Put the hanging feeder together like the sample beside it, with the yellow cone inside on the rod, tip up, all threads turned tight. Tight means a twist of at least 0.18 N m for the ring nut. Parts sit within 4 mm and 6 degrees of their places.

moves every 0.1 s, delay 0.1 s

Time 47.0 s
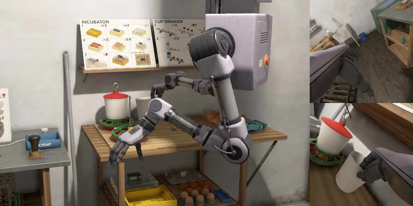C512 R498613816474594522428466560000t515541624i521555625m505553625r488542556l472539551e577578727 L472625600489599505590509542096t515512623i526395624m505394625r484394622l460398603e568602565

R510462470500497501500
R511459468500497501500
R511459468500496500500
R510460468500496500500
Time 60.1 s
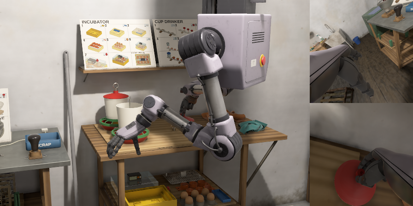C512 R539636830471596498492500600020t515530624i522563625m505565625r488541557l473539553e584577731 L468625617489599506595508531096t515512623i526395624m505394625r484394622l460398603e559602571

R482473481500494500500
R477470476500492500500
R474466473499491500500
R473464471499491500500
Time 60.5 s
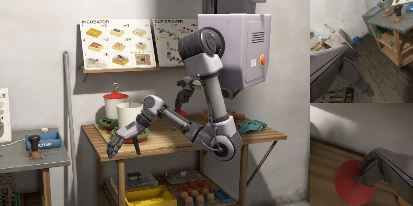C512 R531624821472596496483499598020t515530624i522563625m505565625r488542556l472539551e591581729 L468625617489599506595509531096t515512623i526395624m505394625r484394622l460398603e559602571

R472463471500491500500
R472464471500490500500
R472465472499490499500
R472464472499491499500
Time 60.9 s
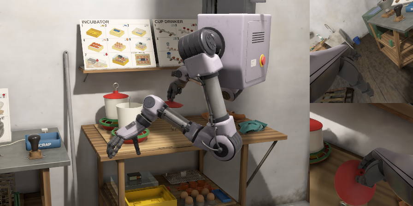C512 R520609808473596493470499595020t515530624i522563625m505565625r488542556l472539551e591582727 L468625617489599506595509531096t515512623i526395624m505394625r484394622l460398603e559602571

R471462471500491500500
R472465471499490500500
R471465470499490500500
R469468469500490500500
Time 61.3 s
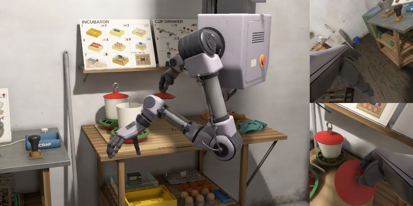C512 R508594795475596489457500590020t515530624i522563625m505565625r488542556l472539551e584583726 L468625617489599506595509531096t515512623i526395624m505394625r484394622l460398603e559602571

R467471467500489499500
R467477466500490499500
R466480465500492500500
R465484463499492500500
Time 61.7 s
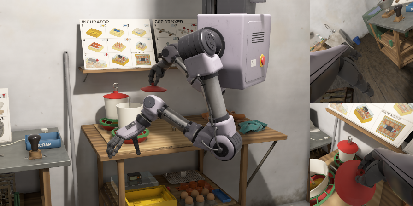C512 R494582781478596486445499583020t515530624i522563625m505565625r488542556l472539551e569582721 L468625617489599506595509531096t515512623i526395624m505394625r484394622l460398603e559602571

R464487462499491499500
R464490462500491499500
R464492461500491500500
R464493462500491500500
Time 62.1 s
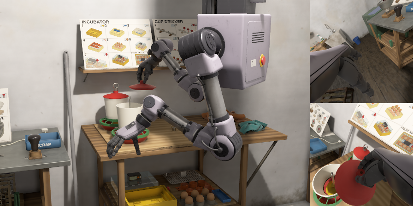C512 R479577764480597483435500576020t515530624i522563625m505565625r488542556l472539551e552581711 L468625617489599506595509531096t515512623i526395624m505394625r484394622l460398603e559602571

R468494466500492499500
R474500472500493500500
R482509481500494500500
R490513490500495500500
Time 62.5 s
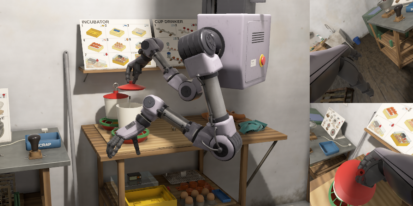C512 R467576751482597481427500568020t515530624i522563625m505565625r488542556l472539551e540578699 L468625617489599506595509531096t515512623i526395624m505394625r484394622l460398603e559602571

R496512496500497500500
R500507500
hold
R500500501
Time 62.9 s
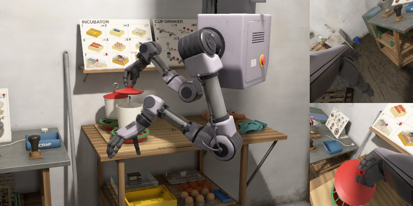C512 R465580749484597481424500565020t515530624i522563625m505565625r488542556l472539551e539579697 L468625617489599506595509531096t515512623i526395624m505394625r484394622l460398603e559602571

R500500500
R500501500501500500500
R499504498504500500500
R499508497506500499500
R500513497504500499500
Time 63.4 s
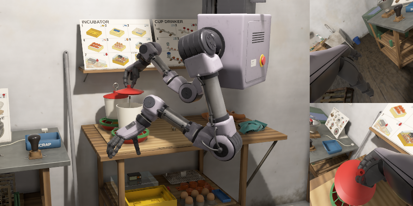C512 R465581749483597483424498565020t515530624i522563625m505565625r488542556l472539551e540580695 L468625617489599506595509531096t515512623i526395624m505394625r484394622l460398603e559602571

R500516499502500500500
R500522501
R500526500
R500523500
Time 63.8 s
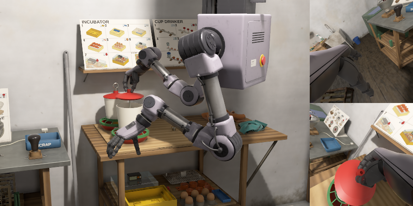C512 R465589749484598487424496565020t515530624i522563625m505565625r488542556l472539551e542584691 L468625617489599506595509531096t515512623i526395624m505394625r484394622l460398603e559602571

R500516500
R500510501
R500508500
R500508500
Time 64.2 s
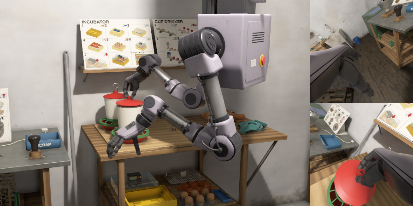C512 R465596749484598487424496565020t515530624i522563625m505565625r488542556l472539551e544586690 L468625617489599506595509531096t515512623i526395624m505394625r484394622l460398603e559602571

R500507500
R500504500
hold
hold
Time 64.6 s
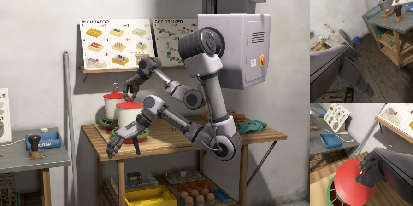C512 R465598749484598487424496565020t515530624i522563625m505565625r488542556l472539551e545587690 L468625617489599506595509531096t515512623i526395624m505394625r484394622l460398603e559602571

Rt502510497i500494498m500494497
R500500500500499500500t500499500i500499500m500499500
Ri500501500m500501500
hold
Rt500501500i500501500m500501500
R500499500t500499500i500501500m500501500
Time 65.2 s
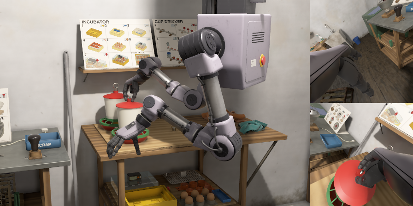C512 R465598749484598487424496564024t515527624i522565625m505566625r488542556l472539551e545587690 L468625617489599506595509531096t515512623i526395624m505394625r484394622l460398603e559602571

R500495500t500496500i501505500m500505500
R500489500t500491500i501509500m500508500r500499505l500499504
R500483500t500490500i501511500m500510500l501498505
R500481500500501500500m500506500r500499505l501498505
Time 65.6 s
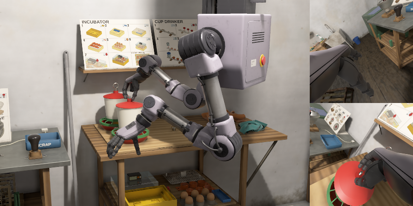C512 R465595749484598487424496564036t515521624i523572626m505573625r488541558l473539553e544586690 L468625617489599506595509531096t515512623i526395624m505394625r484394622l460398603e559602571

R500484500r500499505l500499505
R500488500r500499505
hold
R500498500
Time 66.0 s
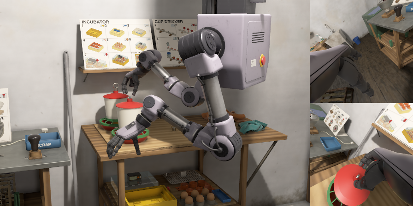C512 R465589749484598487424496565046t515516624i523578626m505577625r489540565l473537559e542584691 L468625617489599506595509531096t515512623i526395624m505394625r484394622l460398603e559602571

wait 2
Rt500499500i500501500m500499500
Rt500493501i501508501m500490495
Rt500484501i502518501m500475480
Rt500477499i502520500m500469460
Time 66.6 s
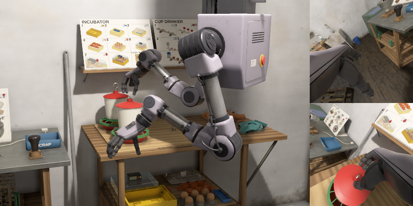C512 R465589749484598487424496565050t515512625i524583626m505570622r489540566l473537559e542584692 L468625617489599506595509531096t515512623i526395624m505394625r484394622l460398603e559602571

Rt501479498i502518498m500480462
Rt500487498m500492475
Rm500499488
Rm500499494
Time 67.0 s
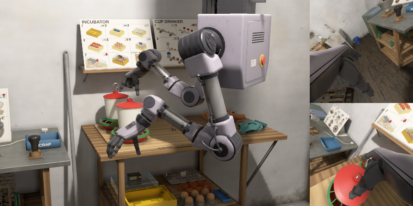C512 R465589749484598487424496565071t515488623i526605625m505544579r489540566l473537559e542584692 L468625617489599506595509531096t515512623i526395624m505394625r484394622l460398603e559602571

Rm500500496
R503499502t500503501i500497501
R509496505500501499500t500506501i499493501
R519492510501502499500t500509501i499490501
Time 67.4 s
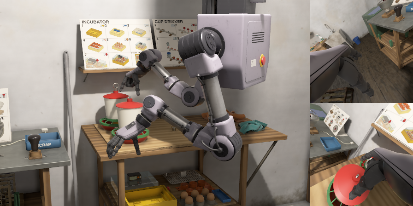C512 R467588750484598487425497566067t515491624i525601626m505543574r489540566l473537559e543584693 L468625617489599506595509531096t515512623i526395624m505394625r484394622l460398603e559602571

R528489516501503499500t500510501i499490500
R537491521501503498500t500510499i499491498
R542495524501503498500t500511493i499491493
R544502525501504498500t500510489i499490489
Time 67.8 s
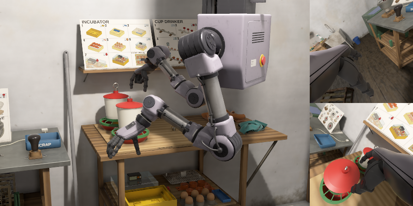C512 R479585757486598490427497568049t515503624i524589625m505543574r489540566l473537559e548586698 L468625617489599506595508531096t515512623i526395624m505394625r484394622l460398603e559602571

R543510524501505497500t500510486i499491486
R541518522501505497500t500509490i499491491
R539526522502506497500t500509494i500496495
R536532520502506497500t500504498i500496499
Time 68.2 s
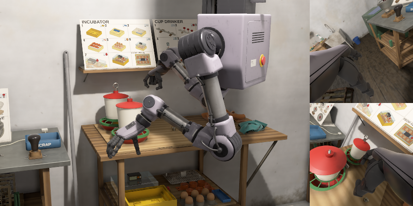C512 R497590767489599492432498573029t515516610i524576610m505543574r489540566l473537559e566590708 L468625617489599506595508531096t515512623i526395624m505394625r484394622l460398603e559602571

R533535519501505497500t500503500i499496500
R532535518501504498500t500503500i500498500
R533535518501504498500t501508498i500495498m500500498r500500498l500501498
R534536518501505498500t500501500i500499500m500500501r500500501l500500501
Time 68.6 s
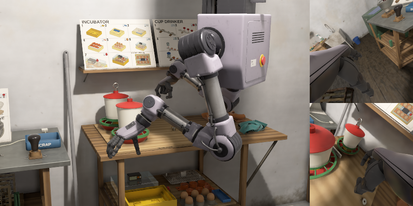C512 R512605776492600495438499578022t515521609i523572610m505544574r489540566l473537559e585593712 L468625617489599506595508531096t515512623i526395624m505394625r484394622l460398603e559602571

R532536518502505498500t500502499i500496499m500500499r500500499l500501500
R533537519502505497500t500497501i500501501m500500501r500500501l500500501
R532536518501504498500
R532535518501504498500
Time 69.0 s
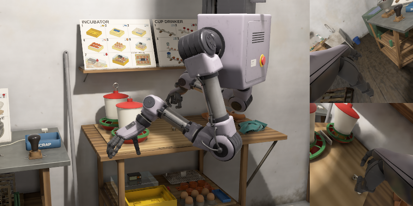C512 R526621784496600497443500582019t516523608i523570609m505543574r489540565l473538559e601593713 L468625617489599506595508531096t515512623i526395624m505394625r484394622l460398603e559602571

R533535518502505498500
R529536517502504498500
R522534512501504498500
R513528507501503498500
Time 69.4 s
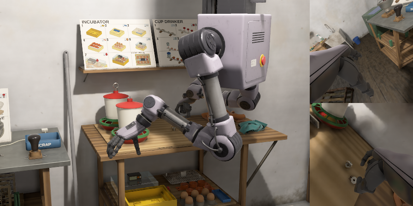C512 R539636791498600499448500586021t516522609i523571610m505543574r489540566l473538559e610591713 L468625617489599506595508531096t515512623i526395624m505394625r484394622l460398603e559602571

R505521503501502499500
R501513501
hold
hold
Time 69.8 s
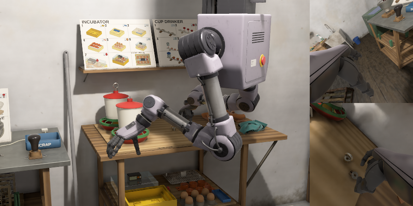C512 R541644793500600500450500587021t516522609i523571610m505543574r489540566l473538559e609592711 L468625617489599506595509531096t515512623i526395624m505394625r484394622l460398603e559602571

hold
hold
R500507500
R500513500
R500515500
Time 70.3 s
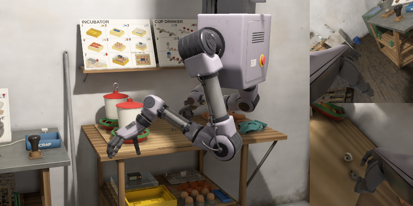C512 R542646793500600500451500587021t516522609i523571610m505543574r489540566l473538559e608593711 L468625617489599506595509531096t515512623i526395624m505394625r484394622l460398603e559602571

R500515500
R500513500
R500510500
R500506500
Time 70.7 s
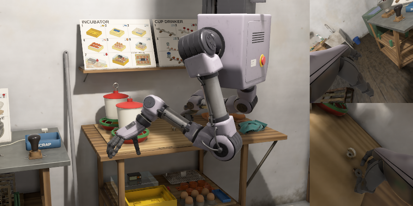C512 R542651793500600500450500587021t516522609i523571610m505543574r489540566l473538559e606594710 L468625617489599506595509531096t515512623i526395624m505394625r484394622l460398603e559602571

R500502500
hold
hold
Rt500502500i500498500
Rt500506500i500495500
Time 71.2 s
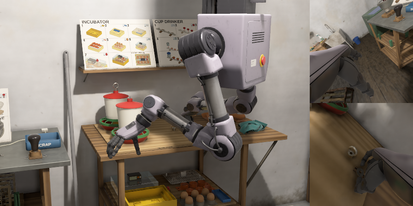C512 R542653793500600500450500587020t516522609i523571610m505543574r489540566l473538559e606594709 L468625617489599506595509531096t515512623i526395624m505394625r484394622l460398603e559602571

Rt499509500i499492500
Rt500510500i500495500
Ri500495500
Rt500495499i500499499
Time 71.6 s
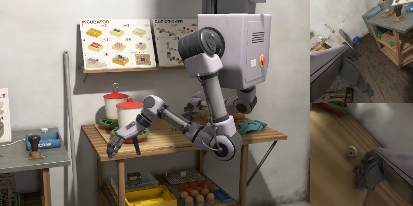C512 R542652793500600500450500587010t515529609i522564610m505543574r489540566l473538559e606594709 L468625617489599506595509531096t515512623i526395624m505394625r484394622l460398603e559602571

Rt501496498i500496498m500500498r500500499l500500499
Rt501498498m500500497r500500497l500500497
Rt501502499i500496499m500500497
Rt500503500m500500497r500500497l500500498
